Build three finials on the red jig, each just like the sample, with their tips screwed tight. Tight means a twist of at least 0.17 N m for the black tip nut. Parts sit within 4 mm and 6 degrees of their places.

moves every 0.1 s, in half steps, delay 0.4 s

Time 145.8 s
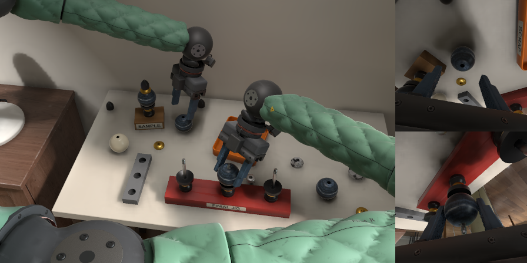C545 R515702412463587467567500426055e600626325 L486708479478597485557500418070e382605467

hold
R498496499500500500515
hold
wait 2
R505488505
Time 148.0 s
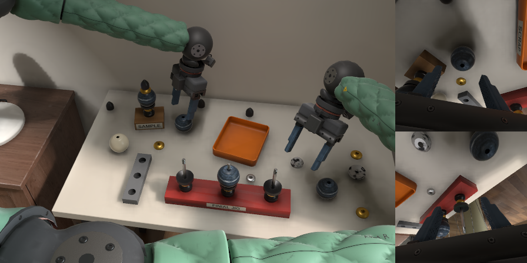C545 R564698419462586467567500426070e602623315 L486708479478597485557500418070e382605467

R517508494
hold
hold
hold
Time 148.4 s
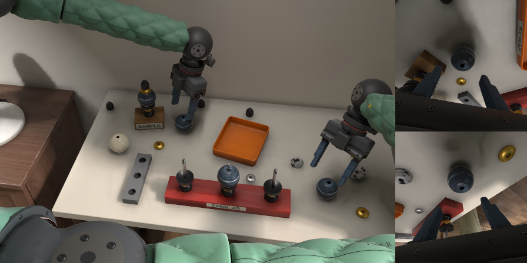C545 R579707415462586467567500425070e602624311 L486708479478597485557500418070e382605467

hold
R498516499
R498536499
R498548499
R498552500
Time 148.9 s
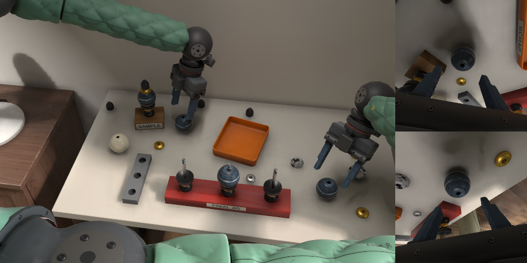C545 R580707415463587467567500426070e602624310 L486708479478597485557500418070e382605467

R498544499
R496532499
R498518499
R498508499
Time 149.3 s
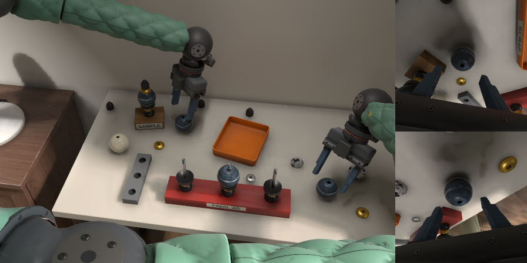C545 R581714415463587467567500425070e602626312 L486708479478597485557500418070e382605467

hold
hold
R498496499500498500475
hold
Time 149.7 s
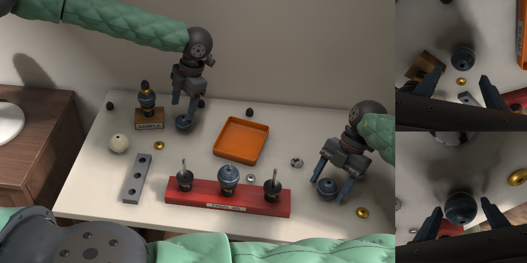C545 R580722415463587466567500426070e602629314 L486708479478597485557500418070e382605467

R498496499500500500500
hold
R498496499
hold
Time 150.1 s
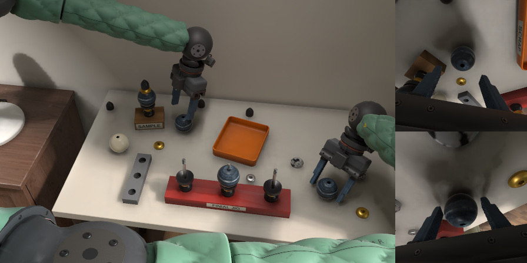C545 R580723415463587466567500426070e602629314 L486708479478597485557500418070e382605467

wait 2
R496474499
R489450499
R471428499500496500500e500484510
R451420500500494500500e500482510
